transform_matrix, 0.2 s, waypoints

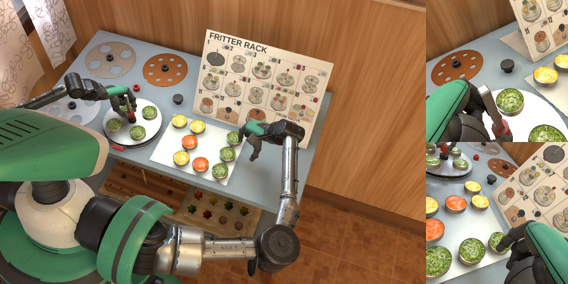R 523 -270 92, -20 17 -97, 64 77 0, 42, tips 15 8 124, 15 86 126, 6 43 74, -10 40 66, -21 39 59. L 504 151 69, -7 -40 -91, -99 16 0, 11, tips 15 -29 124, 15 -64 125, 7 -45 63, -10 -43 56, -22 -42 50. Base. Camera -187 -507 1213, 51 25 -83, 43 -90 -1
right matrix: -0.740 0.642 -0.200 0.523 0.619 0.767 0.170 -0.270 0.262 0.002 -0.965 0.092; gripper: 0.042; thumb: 0.015 0.008 0.124; index: 0.015 0.086 0.126; middle: 0.006 0.043 0.074; ring: -0.010 0.040 0.066; little: -0.021 0.039 0.059
left matrix: -0.146 -0.987 -0.066 0.504 -0.901 0.160 -0.404 0.151 0.409 0.001 -0.913 0.069; gripper: 0.011; thumb: 0.015 -0.029 0.124; index: 0.015 -0.064 0.125; middle: 0.007 -0.045 0.063; ring: -0.010 -0.043 0.056; little: -0.022 -0.042 0.050
base: 0.000 0.000 0.000

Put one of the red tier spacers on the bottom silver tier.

right matrix: -0.740 0.642 -0.199 0.523 0.619 0.767 0.170 -0.270 0.262 0.002 -0.965 0.093; ring: -0.010 0.040 0.065
left matrix: -0.145 -0.987 -0.064 0.505 -0.901 0.158 -0.403 0.152 0.408 -0.001 -0.913 0.056; gripper: 0.000; thumb: 0.016 -0.038 0.122; index: 0.017 -0.054 0.123; middle: 0.007 -0.044 0.063
